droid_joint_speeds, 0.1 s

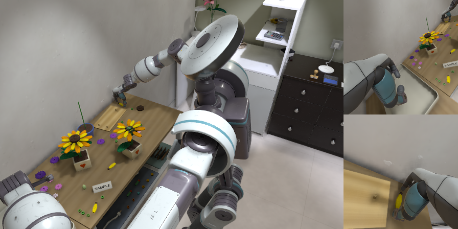R joints 93 53 -124 63 -119 24 -114, 788 -595 25, -1 0 -100, 92 -38 -1, 46, tips 22 13 153, 21 103 155, 9 54 93. L joints 110 85 -100 112 91 -50 -3, 603 439 353, 0 0 -100, -87 49 0, 14, tips 24 -34 133, 26 -82 135, 9 -54 93. Torso joints 544. Base. Camera -88 828 1271, 24 -73 -64, -95 -31 0

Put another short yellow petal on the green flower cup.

[-0.08, -0.06, 0.00, -0.12, 0.05, -0.07, -0.03, 0.61, 0.000, 0.000, 0.000, 0.000, 0.000, 0.000, 0.000, 0.000, 0.000, 0.00, -0.01, 0.00, -0.01, -0.01, 0.00, 0.01, 0.88, 0.000, 0.000, 0.000, 0.000, 0.000, 0.000, 0.000, 0.000, 0.000, 0.000, 0.000, 0.000, 0.00]
